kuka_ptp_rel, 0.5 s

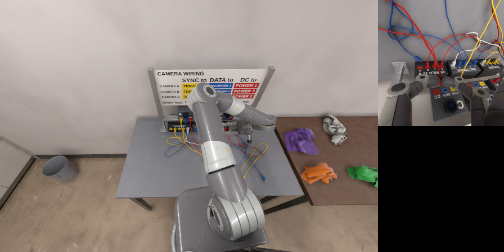R joints -10 73 -65 115 -41 -96 15, 556 -255 182, 49 21 -85, 0 97 25, 3, tips 0 -15 160, 30 126 155, 0 12 161, -30 124 158. Torso joints 922. Base. Camera 14 146 984, 61 -9 -79, -14 -99 0

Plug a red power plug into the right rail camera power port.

PTP_REL {A1 -1.20, A2 1.50, A3 1.48, A4 -4.96, A5 0.62, A6 6.12, A7 7.10}
GRIP(0.0)
SET_torso({t1 -1.2})
